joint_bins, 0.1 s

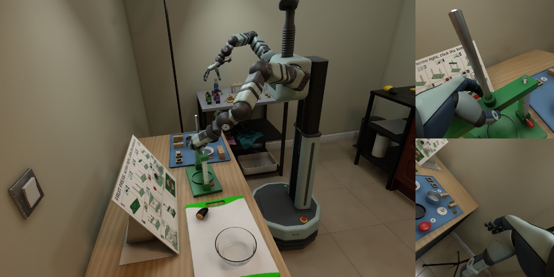R joints 157 59 44 127 54 -3 -32, 464 -233 1158, 6 10 -99, 98 17 8, 81, tips 13 -10 103, 18 89 104, 3 90 105, -11 90 102. L joints 117 33 -39 60 -64 -9 19, 577 453 1028, 9 -51 -85, -98 -19 1, 31, tips 14 -15 105, 21 -59 105, 8 -58 106, -8 -36 47. Torso joints 797. Base. Camera 542 1376 1529, -1 -89 -45, -100 4 -7

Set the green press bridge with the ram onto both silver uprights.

128 128 128 128 128 128 128 255 128 128 128 128 128 128 128 128 128 128 128 128 128 128 128 128 128 128 128 133 127 130 128 127 125 129 127 125 128 128 128 131 128 128 128 128
